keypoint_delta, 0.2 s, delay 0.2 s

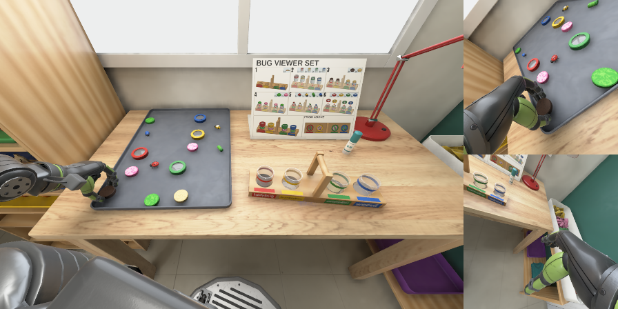R 498 272 -74, 0 100 0, 47 0 88, 96, tips 15 -12 123, 21 106 124, 4 106 125, -13 107 122, -28 104 102. L -368 425 280, 0 100 1, -9 1 -100, 35, tips 15 -19 125, 24 -69 126, 6 -70 125, -10 -40 66, -21 -39 59. Base. Head 20 45. Camera 1191, 0 70 71, 100 0 0

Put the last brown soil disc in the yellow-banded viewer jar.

R500500500500500500500500500t500500500i500500500r500500500 L555445532498500516504500480t501486498i499505499m500505498r500500495l501499497 B500500500
